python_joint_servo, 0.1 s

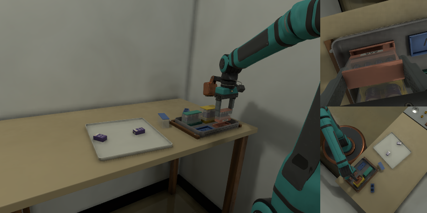R joints 12 -12 125 0 67 -25, 496 -96 74, 0 0 -100, -21 98 0, 79. Camera -243 541 367, 88 -37 -29, -37 -93 6
arm.servo_j([0.217, -0.207, 2.178, 0.000, 1.173, -0.428])
arm.gripper.move(0.079)

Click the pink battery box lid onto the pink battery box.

arm.servo_j([0.218, -0.202, 2.188, -0.002, 1.156, -0.432])
arm.gripper.move(0.068)
